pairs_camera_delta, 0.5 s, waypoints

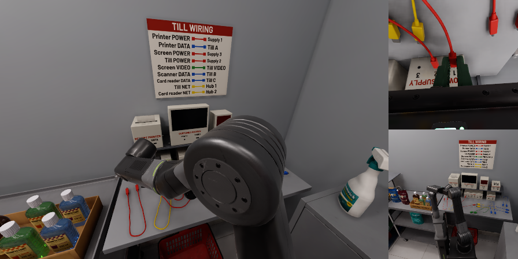R -208 207 623, -14 59 80, -96 12 -25, 11. Base. Head 60 24. Camera 1426, 0 -91 -41

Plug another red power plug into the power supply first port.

position x=-5 y=+14 z=+24 rotation rx=+0.1 ry=+0.0 rz=+0.1 grip=-11 | base forward=+0 left=+0 turn_left=+0.0 | head pan=-0.1 tilt=+0.1
